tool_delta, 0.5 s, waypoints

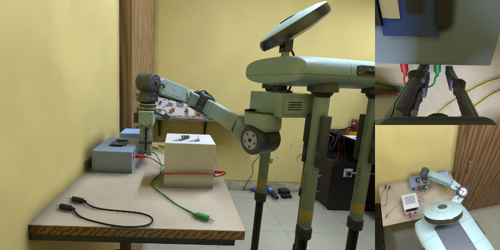R -144 256 909, -1 100 0, -3 0 100, 31. Base. Camera 307, 1 17 99, 100 -4 0

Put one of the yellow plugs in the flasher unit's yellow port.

R498506465500500500499 B500500500
